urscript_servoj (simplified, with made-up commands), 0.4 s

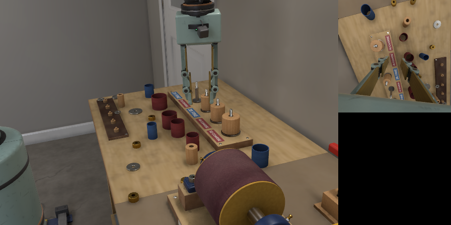R joints 97 27 115 1 38 -78, -44 -661 928, 1 -1 -100, 34 94 -1, 48. Torso joints 19. Base. Camera -929 -314 1300, 88 -24 -41, -29 -95 -6
servoj([1.6897, 0.4693, 2.0018, 0.0248, 0.6610, -1.3574])
rq_move(185)
set_torso([0.019])
set_base([0.000, 0.000, 0.0000])

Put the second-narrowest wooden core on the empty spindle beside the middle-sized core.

servoj([1.8225, 0.4625, 2.0868, 0.0015, 0.5914, -1.4715])
set_base([0.000, 0.000, 0.0001])
